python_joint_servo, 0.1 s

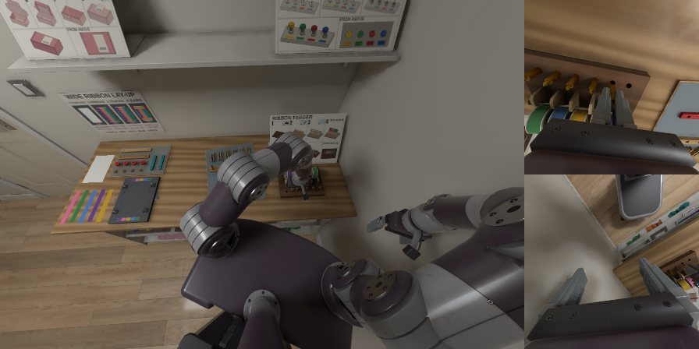R joints 31 -13 47 115 0 32 -31, 276 -320 307, 0 0 -100, 0 100 0, 94. L joints -27 52 40 67 -29 17 79, 461 15 72, 16 7 -98, -42 91 0, 10. Torso joints 853. Base. Head 21 59. Camera 5 23 913, 48 19 -86, 36 -93 0
right.servo_j([0.543, -0.234, 0.819, 2.004, -0.001, 0.553, -0.542])
right.gripper.move(0.094)
left.servo_j([-0.479, 0.906, 0.701, 1.172, -0.504, 0.290, 1.387])
left.gripper.move(0.010)
torso.move(0.853)
base.move(0.000, 0.000, 0.000)
head.move(0.367, 1.031)

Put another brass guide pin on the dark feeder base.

left.servo_j([-0.480, 0.915, 0.703, 1.163, -0.508, 0.288, 1.392])
left.gripper.move(0.000)
